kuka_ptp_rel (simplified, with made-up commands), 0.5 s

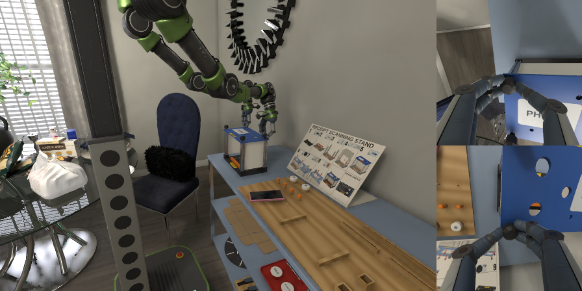R joints -21 40 48 -28 -98 -71, 656 -27 230, -1 18 -98, -2 98 18, 16, tips 0 -17 144, 12 16 146, -12 16 146. L joints 2 40 48 27 -97 73, 691 221 229, 6 19 -98, -27 -94 -20, 16, tips 0 17 144, 12 -16 146, -12 -16 147. Torso joints 831. Base. Camera -84 -915 582, 42 84 -34, 89 -45 -2

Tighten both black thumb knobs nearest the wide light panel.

R: PTP_REL {A1 1.64, A2 4.00, A3 -7.57, A4 18.65, A5 -9.45, A6 45.24}
R: GRIP(1.2)
L: PTP_REL {A1 -1.20, A2 3.52, A3 -6.69, A4 -16.81, A5 -9.95, A6 -44.24}
L: GRIP(0.8)
